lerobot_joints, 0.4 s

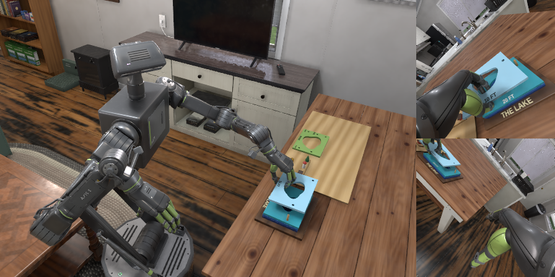R joints -32 68 81 133 91 -101 22, 302 -419 1087, 0 0 -100, 100 0 0, 96, tips 15 -12 123, 21 106 124, 4 106 125, -13 107 122, -28 104 102. L joints 64 13 -55 82 30 -75 37, 645 9 938, 13 -3 -99, -95 27 -13, 26, tips 16 -26 125, 25 -68 125, 6 -67 125, -10 -43 56, -22 -42 51. Torso joints 398. Base. Camera 596 -986 1829, -21 79 -58, 96 27 2
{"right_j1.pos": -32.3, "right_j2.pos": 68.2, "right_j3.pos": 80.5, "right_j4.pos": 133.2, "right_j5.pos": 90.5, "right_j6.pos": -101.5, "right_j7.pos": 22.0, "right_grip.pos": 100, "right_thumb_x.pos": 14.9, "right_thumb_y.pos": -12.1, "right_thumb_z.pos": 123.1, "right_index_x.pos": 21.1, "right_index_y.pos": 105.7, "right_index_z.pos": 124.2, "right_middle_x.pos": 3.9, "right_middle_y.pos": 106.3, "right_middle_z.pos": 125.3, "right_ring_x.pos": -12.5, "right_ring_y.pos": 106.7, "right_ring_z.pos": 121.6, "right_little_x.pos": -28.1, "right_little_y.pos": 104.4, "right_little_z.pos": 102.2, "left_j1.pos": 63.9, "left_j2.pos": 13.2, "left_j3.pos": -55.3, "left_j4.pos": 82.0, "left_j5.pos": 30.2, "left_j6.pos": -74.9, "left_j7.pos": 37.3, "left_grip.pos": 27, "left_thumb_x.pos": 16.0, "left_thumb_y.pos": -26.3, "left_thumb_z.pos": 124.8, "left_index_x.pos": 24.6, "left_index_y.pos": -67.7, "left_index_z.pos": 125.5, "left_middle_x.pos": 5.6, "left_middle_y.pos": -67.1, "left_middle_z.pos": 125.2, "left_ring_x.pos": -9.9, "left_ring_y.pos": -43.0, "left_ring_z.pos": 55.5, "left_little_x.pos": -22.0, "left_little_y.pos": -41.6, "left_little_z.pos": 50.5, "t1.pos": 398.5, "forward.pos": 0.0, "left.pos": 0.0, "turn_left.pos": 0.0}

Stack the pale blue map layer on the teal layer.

{"right_j1.pos": -32.2, "right_j2.pos": 68.3, "right_j3.pos": 80.6, "right_j4.pos": 133.2, "right_j5.pos": 90.6, "right_j6.pos": -101.6, "right_j7.pos": 22.1, "right_grip.pos": 100, "right_thumb_x.pos": 14.9, "right_thumb_y.pos": -12.0, "right_thumb_z.pos": 123.1, "right_index_x.pos": 21.1, "right_index_y.pos": 105.6, "right_index_z.pos": 124.2, "right_middle_x.pos": 3.9, "right_middle_y.pos": 106.3, "right_middle_z.pos": 125.3, "right_ring_x.pos": -12.6, "right_ring_y.pos": 106.7, "right_ring_z.pos": 121.6, "right_little_x.pos": -28.2, "right_little_y.pos": 104.3, "right_little_z.pos": 102.2, "left_j1.pos": 64.8, "left_j2.pos": 10.5, "left_j3.pos": -57.5, "left_j4.pos": 80.1, "left_j5.pos": 30.6, "left_j6.pos": -75.1, "left_j7.pos": 38.9, "left_grip.pos": 12, "left_thumb_x.pos": 18.2, "left_thumb_y.pos": -43.7, "left_thumb_z.pos": 120.5, "left_index_x.pos": 23.5, "left_index_y.pos": -59.1, "left_index_z.pos": 123.4, "left_middle_x.pos": 6.0, "left_middle_y.pos": -58.4, "left_middle_z.pos": 121.4, "left_ring_x.pos": -10.0, "left_ring_y.pos": -43.2, "left_ring_z.pos": 55.3, "left_little_x.pos": -21.7, "left_little_y.pos": -41.5, "left_little_z.pos": 50.5, "t1.pos": 397.8, "forward.pos": 0.0, "left.pos": -0.1, "turn_left.pos": 0.0}
